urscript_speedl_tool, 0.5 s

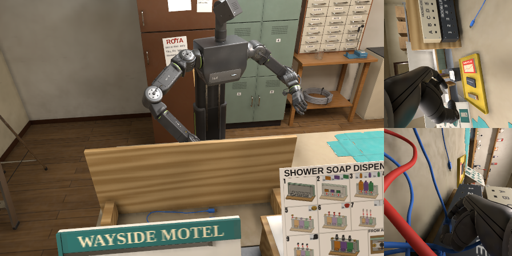R 67 950 1024, 5 69 -73, 100 0 6, 4, tips 14 27 91, 15 49 92, 6 38 53, -8 36 46, -18 36 42. L 562 771 1306, 62 68 -38, 52 0 85, 16, tips 14 -20 90, 14 -60 92, 6 -37 62, -8 -34 55, -18 -33 50. Base. Camera 1019, -2 54 84, 100 4 0

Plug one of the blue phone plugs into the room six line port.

speedl(in_tool([-0.001, 0.000, 0.001, 0.00, 0.00, 0.00]), a=5) # right
rq_move(255) # right
set_thumb([-0.002, -0.008, 0.004]) # right
set_index([-0.002, 0.006, 0.006]) # right
set_middle([0.000, 0.000, 0.000]) # right
set_ring([0.000, 0.000, 0.000]) # right
set_little([0.000, 0.000, 0.000]) # right
speedl(in_tool([0.000, 0.000, 0.000, 0.00, 0.00, 0.00]), a=5) # left
rq_move(206) # left
set_thumb([0.000, 0.000, 0.000]) # left
set_index([0.000, 0.000, 0.000]) # left
set_middle([0.000, 0.000, 0.000]) # left
set_ring([0.000, 0.000, 0.000]) # left
set_little([0.000, 0.000, 0.000]) # left
set_base([0.000, 0.000, 0.000])
